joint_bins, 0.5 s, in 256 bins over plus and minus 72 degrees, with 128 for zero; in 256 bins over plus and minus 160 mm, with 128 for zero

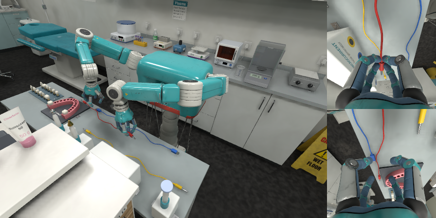R joints 110 84 -105 127 102 -84 117, 356 -351 123, -5 -21 -98, 53 -84 15, 55, tips 0 -35 123, 34 0 123, 0 34 123, -34 0 123. L joints 109 18 -86 74 105 -91 106, 453 -13 133, 4 18 -98, -86 -50 -13, 11, tips 0 11 122, 9 0 122, 0 -14 123, -15 0 124. Torso joints 411. Base. Camera 860 376 695, -71 -36 -61, -49 87 5

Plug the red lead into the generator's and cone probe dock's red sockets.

123 112 129 128 125 135 143 112 128 128 128 128 128 128 128 128 128 128 128 128 128 155 128 142 127 126 106 0 128 128 128 128 128 128 128 128 128 128 128 128 127 128 128 128
